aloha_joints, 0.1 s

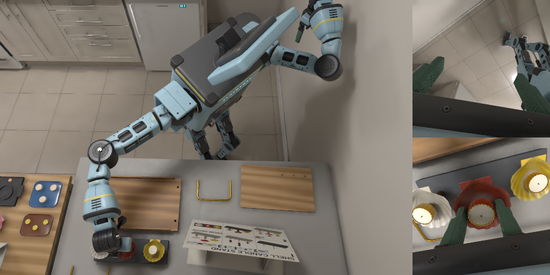R joints 92 102 -81 74 -86 86 -162, 251 -754 161, 0 0 -100, 72 70 0, 43. L joints 118 5 49 130 53 110 34, 130 477 374, -1 0 -100, 0 -100 0, 110. Torso joints 481. Base. Camera 591 -582 1378, -34 30 -89, 69 73 -2
[2.052, 0.079, 0.853, 2.275, 0.917, 1.924, 0.585, 1.00, 1.603, 1.784, -1.410, 1.292, -1.497, 1.504, -2.830, 0.40, 0.481, 0.000, 0.000, 0.000]

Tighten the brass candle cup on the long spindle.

[2.052, 0.079, 0.853, 2.275, 0.917, 1.924, 0.585, 1.00, 1.602, 1.784, -1.408, 1.292, -1.497, 1.505, -2.839, 0.40, 0.481, 0.000, 0.000, 0.000]
